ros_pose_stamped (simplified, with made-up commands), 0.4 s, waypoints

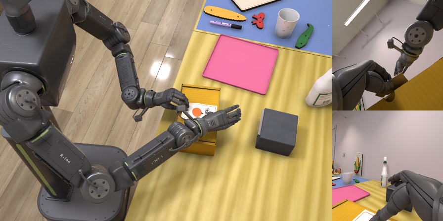R 636 6 121, 34 74 -58, 86 -1 50, 81, tips 13 -10 103, 17 89 104, 3 89 105, -11 90 102, -24 88 86. L 503 17 100, 90 -18 -39, -40 -1 -92, 0, tips 13 -36 104, 18 -45 104, 4 -46 105, -10 -43 101, -24 -42 92. Base. Camera 508 -674 1091, -6 56 -82, 100 10 0
right_pose: {position: {x: 0.6358, y: 0.0057, z: 0.1208}, orientation: {x: -0.552, y: -0.696, z: -0.447, w: 0.108}}
right_gripper: {position: 0.0806}
right_thumb: {thumb_x: 0.0126, thumb_y: -0.0105, thumb_z: 0.1031}
right_index: {index_x: 0.0173, index_y: 0.0892, index_z: 0.1042}
right_middle: {middle_x: 0.0031, middle_y: 0.0893, middle_z: 0.1054}
right_ring: {ring_x: -0.0109, ring_y: 0.0904, ring_z: 0.1018}
right_little: {little_x: -0.0236, little_y: 0.0882, little_z: 0.0856}
left_pose: {position: {x: 0.5034, y: 0.0171, z: 0.0998}, orientation: {x: -0.557, y: 0.620, z: -0.442, w: 0.332}}
left_gripper: {position: 0.0000}
left_thumb: {thumb_x: 0.0133, thumb_y: -0.0365, thumb_z: 0.1039}
left_index: {index_x: 0.0184, index_y: -0.0448, index_z: 0.1045}
left_middle: {middle_x: 0.0038, middle_y: -0.0460, middle_z: 0.1051}
left_ring: {ring_x: -0.0103, ring_y: -0.0431, ring_z: 0.1014}
left_little: {little_x: -0.0236, little_y: -0.0422, little_z: 0.0920}
base: {forward: 0.0000, left: 0.0000, turn_left: 0.000}

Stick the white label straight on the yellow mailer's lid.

right_pose: {position: {x: 0.6353, y: 0.0003, z: 0.1118}, orientation: {x: -0.554, y: -0.694, z: -0.446, w: 0.112}}
right_thumb: {thumb_x: 0.0126, thumb_y: -0.0102, thumb_z: 0.1033}
right_index: {index_x: 0.0173, index_y: 0.0885, index_z: 0.1048}
right_middle: {middle_x: 0.0031, middle_y: 0.0887, middle_z: 0.1053}
right_ring: {ring_x: -0.0112, ring_y: 0.0903, ring_z: 0.1021}
right_little: {little_x: -0.0234, little_y: 0.0872, little_z: 0.0863}
left_pose: {position: {x: 0.5039, y: 0.0168, z: 0.0995}, orientation: {x: -0.556, y: 0.622, z: -0.441, w: 0.332}}
left_thumb: {thumb_x: 0.0139, thumb_y: -0.0452, thumb_z: 0.1008}
left_index: {index_x: 0.0164, index_y: -0.0349, index_z: 0.1003}
left_middle: {middle_x: 0.0037, middle_y: -0.0418, middle_z: 0.1028}
left_ring: {ring_x: -0.0101, ring_y: -0.0418, ring_z: 0.1009}
base: {forward: 0.0003, left: -0.0001, turn_left: 0.000}
